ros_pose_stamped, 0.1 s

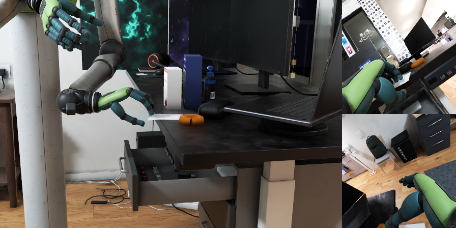R 498 -85 985, 58 68 -44, 66 -71 -24, 96, tips 15 -12 123, 21 106 124, 4 106 125, -13 107 122, -28 104 102. L 447 111 742, 56 56 -61, -43 -44 -79, 26, tips 15 -26 124, 21 -67 126, 4 -68 125, -12 -68 121, -28 -70 109. Camera 1266 -556 990, -71 67 -22, 68 73 1
right_pose: {position: {x: 0.4982, y: -0.0847, z: 0.9849}, orientation: {x: -0.811, y: -0.250, z: -0.447, w: 0.283}}
right_gripper: {position: 0.0960}
right_thumb: {thumb_x: 0.0149, thumb_y: -0.0120, thumb_z: 0.1231}
right_index: {index_x: 0.0211, index_y: 0.1056, index_z: 0.1242}
right_middle: {middle_x: 0.0039, middle_y: 0.1063, middle_z: 0.1253}
right_ring: {ring_x: -0.0126, ring_y: 0.1067, ring_z: 0.1216}
right_little: {little_x: -0.0281, little_y: 0.1044, little_z: 0.1022}
left_pose: {position: {x: 0.4466, y: 0.1114, z: 0.7424}, orientation: {x: -0.830, y: 0.341, z: -0.172, w: 0.406}}
left_gripper: {position: 0.0262}
left_thumb: {thumb_x: 0.0148, thumb_y: -0.0262, thumb_z: 0.1243}
left_index: {index_x: 0.0205, index_y: -0.0673, index_z: 0.1256}
left_middle: {middle_x: 0.0043, middle_y: -0.0676, middle_z: 0.1254}
left_ring: {ring_x: -0.0124, ring_y: -0.0679, ring_z: 0.1213}
left_little: {little_x: -0.0279, little_y: -0.0702, little_z: 0.1095}

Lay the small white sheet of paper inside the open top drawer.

right_pose: {position: {x: 0.4983, y: -0.0847, z: 0.9849}, orientation: {x: -0.811, y: -0.250, z: -0.447, w: 0.283}}
left_pose: {position: {x: 0.4533, y: 0.1225, z: 0.7414}, orientation: {x: -0.831, y: 0.340, z: -0.171, w: 0.406}}
left_gripper: {position: 0.0265}
left_thumb: {thumb_x: 0.0147, thumb_y: -0.0260, thumb_z: 0.1247}
left_index: {index_x: 0.0206, index_y: -0.0678, index_z: 0.1248}
left_middle: {middle_x: 0.0043, middle_y: -0.0678, middle_z: 0.1254}
left_ring: {ring_x: -0.0124, ring_y: -0.0680, ring_z: 0.1213}
left_little: {little_x: -0.0278, little_y: -0.0706, little_z: 0.1093}
